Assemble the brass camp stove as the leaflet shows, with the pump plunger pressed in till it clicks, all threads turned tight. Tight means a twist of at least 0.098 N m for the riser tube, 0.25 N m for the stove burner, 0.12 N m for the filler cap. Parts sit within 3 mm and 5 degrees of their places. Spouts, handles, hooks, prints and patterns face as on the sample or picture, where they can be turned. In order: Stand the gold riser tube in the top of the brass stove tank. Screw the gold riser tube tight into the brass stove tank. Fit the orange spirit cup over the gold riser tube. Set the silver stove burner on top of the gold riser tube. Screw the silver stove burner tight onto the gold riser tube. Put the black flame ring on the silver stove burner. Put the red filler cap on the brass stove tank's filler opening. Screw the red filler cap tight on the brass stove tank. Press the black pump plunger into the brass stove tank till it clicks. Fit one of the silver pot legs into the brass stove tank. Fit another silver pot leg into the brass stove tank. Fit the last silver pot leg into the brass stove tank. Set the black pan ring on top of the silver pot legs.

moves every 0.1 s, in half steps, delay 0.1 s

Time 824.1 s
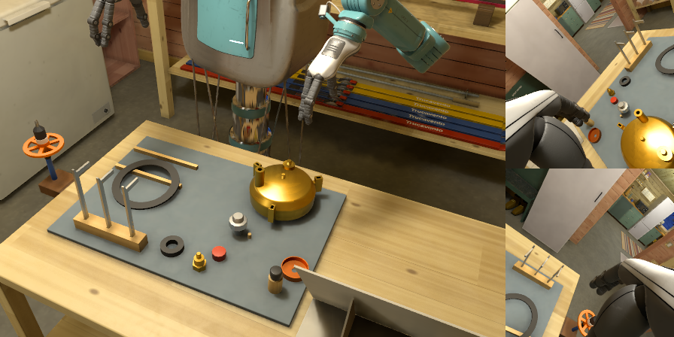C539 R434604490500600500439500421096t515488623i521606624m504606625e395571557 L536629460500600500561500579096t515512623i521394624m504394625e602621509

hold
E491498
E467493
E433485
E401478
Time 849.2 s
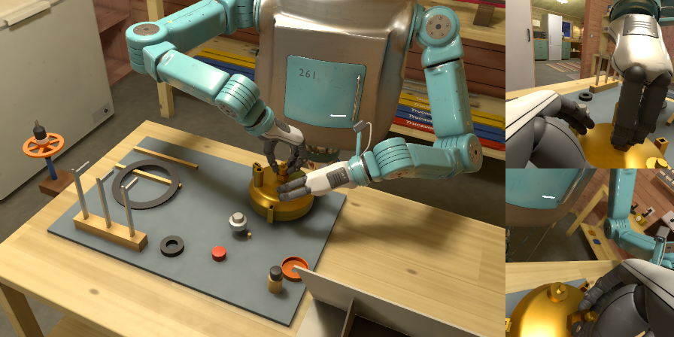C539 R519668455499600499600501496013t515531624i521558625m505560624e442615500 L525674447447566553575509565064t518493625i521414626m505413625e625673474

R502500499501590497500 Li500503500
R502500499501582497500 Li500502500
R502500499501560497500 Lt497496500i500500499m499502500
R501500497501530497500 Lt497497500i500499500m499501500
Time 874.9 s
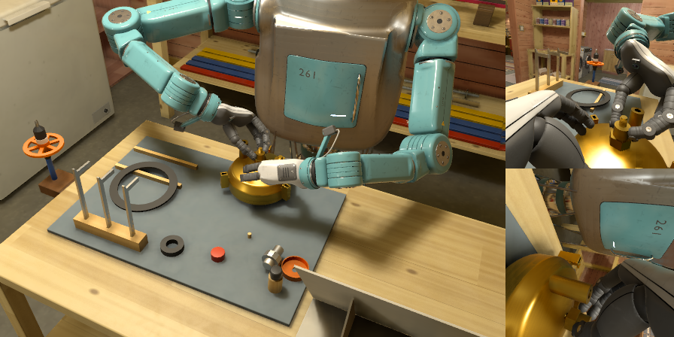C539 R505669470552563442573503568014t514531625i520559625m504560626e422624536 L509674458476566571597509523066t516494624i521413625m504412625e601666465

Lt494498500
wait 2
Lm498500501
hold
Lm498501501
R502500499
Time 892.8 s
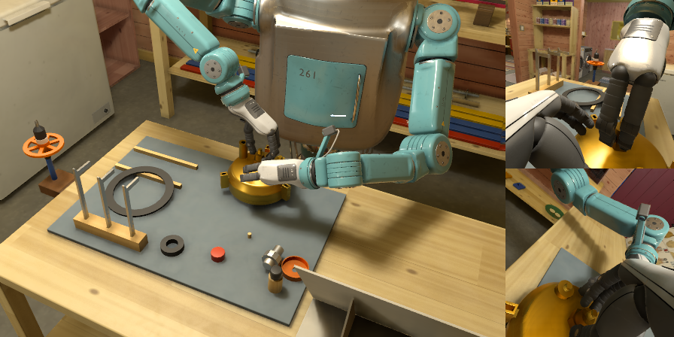C539 R506668468500600500583500444026t515527624i521567625m504567626e437582517 L509674458476566571597509524066t516493624i521413625m504412625e601666465

R500502500500456500500e465576501
R500502500500444500500e470590494
R498500501500424500500
R496500501500406500500 L501514502t494498500
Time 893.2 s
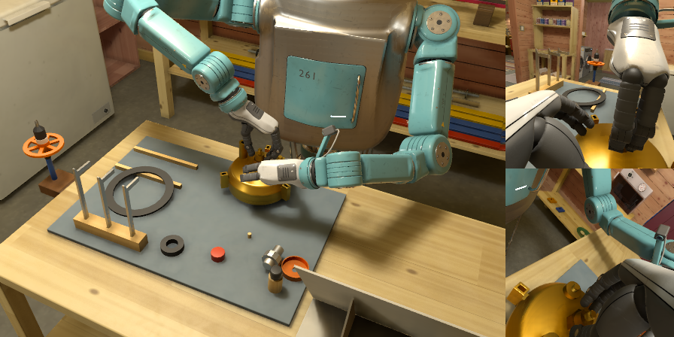C539 R506668468499600500600501490026t515527624i521567625m504567626e432599515 L509674458476566571597509524066t516494624i521413625m504413626e601667464

R499500498500398500500 Lm498502500
R499502498500394500500
R499502498500394500500e557516430
R497502499500394500500
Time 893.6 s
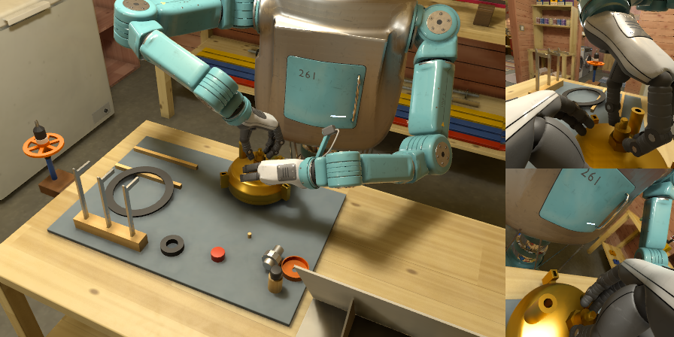C539 R506668468500600500579500561026t515527624i521567625m504567626e440607502 L509674458477566571597509523066t515494624i521413625m504413625e601666464

R499500498501394502500e570502435
R498502497501410502500 Lt495498500m499502500
R498502497499450503500
hold
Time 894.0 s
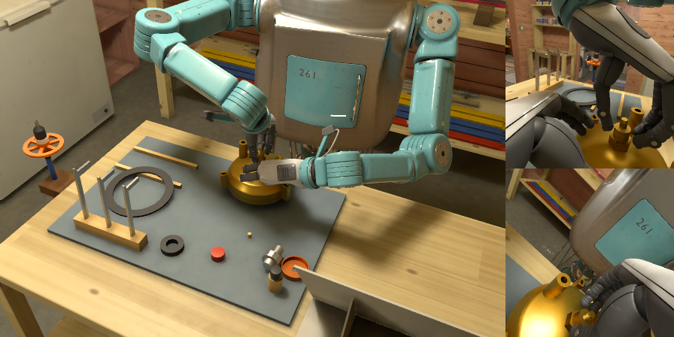C539 R506668468500600500540499592026t515527624i521567625m504567626e451608492 L509674458477566571597509523065t516493625i521413625m504412625e601666465

R497500499498498501500
hold
Rt500502500m500498500
R499502498500504500500t500505500i500496500m500495500
R500502500500508500500t500505500m500495500
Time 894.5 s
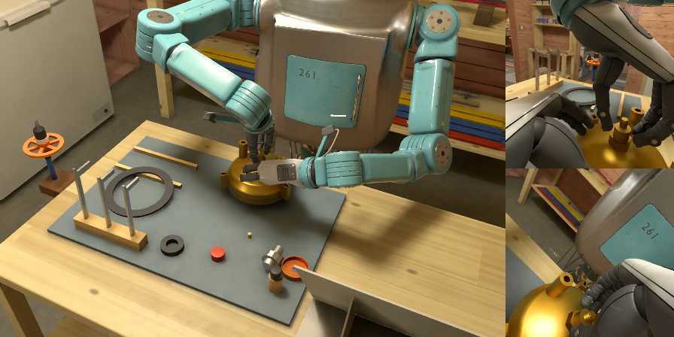C539 R506668468500600500539500592023t515528624i521567625m504565626e451608492 L509674458477566571597509523066t516493625i521413625m504413625e601666465

R500500500500518500500t500505500m500494500 Lt495499499
R500500500500532500500t499500500i500496501m500494500e481494515
R498500501500560500500m500494500
R498502501500590500500i500495500m500499499e443494552
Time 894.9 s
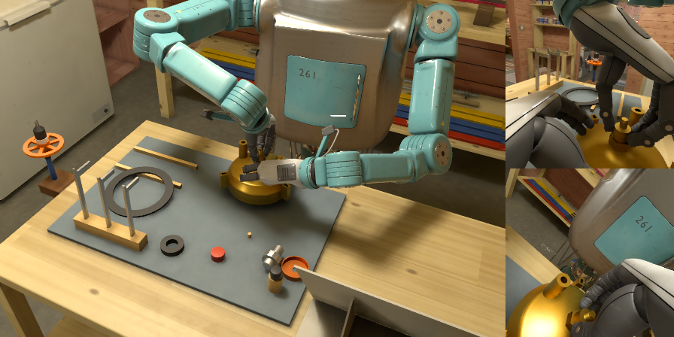C539 R506668468499600500561501579017t515529625i521562626m504560626e446607496 L509674458476566571597509524066t516493624i521413625m504412625e601666465

R499502498500606500500i500493499
R499502498500610500500i500493499e437482575
R499502498499610498500t501506499i499497499m500496499
R499502498499608498500t502511498i499495498m500494499
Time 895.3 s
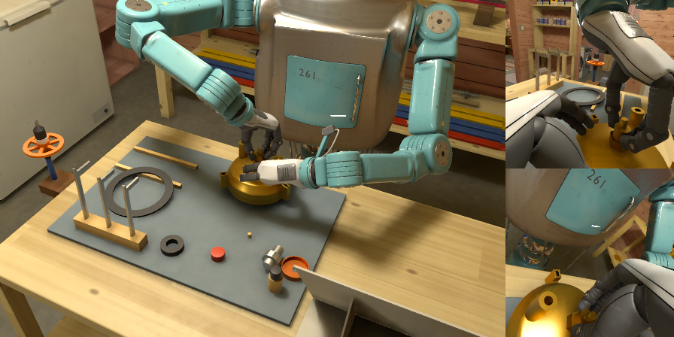C539 R506668468499600500597501523016t514529625i522558626m504561626e434604510 L509674458476566571597509524066t516493624i521413625m504412625e601666465

R501500497499594498500t502515496i499492497m500492498e478454550 Le502504503
R501502497499574498500i499491497e498438530 Lt494500500
R498502497500562500500m500493497
R499502498500558500500e508456512
